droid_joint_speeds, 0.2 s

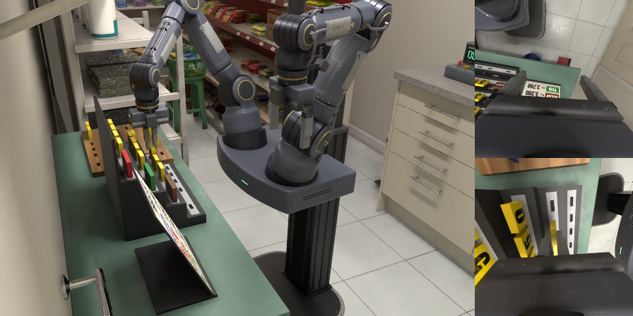R joints -6 27 18 107 -31 60 -43, 415 -113 147, 0 0 -100, -99 10 0, 11. L joints 22 -22 5 105 -17 91 -18, 241 361 331, 0 0 -100, 0 100 0, 110. Torso joints 509. Base. Camera 788 1098 724, -44 -78 -45, -87 49 0

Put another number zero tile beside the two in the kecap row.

[0.01, -0.02, 0.00, 0.01, 0.00, 0.00, -0.02, 1.00, 0.00, 0.00, 0.00, 0.00, 0.00, 0.00, 0.00, 0.00, 0.000, 0.000, 0.000, 0.00]
